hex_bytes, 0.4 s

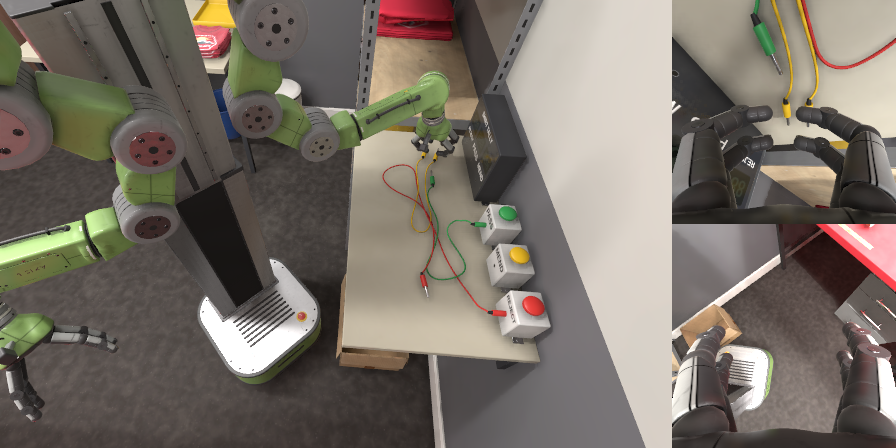R -481 687 126, 49 79 -36, -65 7 -76, 126, tips 18 -74 147, 18 74 147, -18 74 147, -18 -74 147. L 322 705 784, 31 93 21, -85 17 50, 22, tips 18 19 131, 18 -19 130, -18 -19 130, -18 19 131. Base. Camera 776, 2 82 57, 100 -2 0

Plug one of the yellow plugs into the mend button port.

8017FB7FF80080080000080080080080080080080080080080080080071883A9097FD7F8667D31800800800800800800800800800800800800800800800
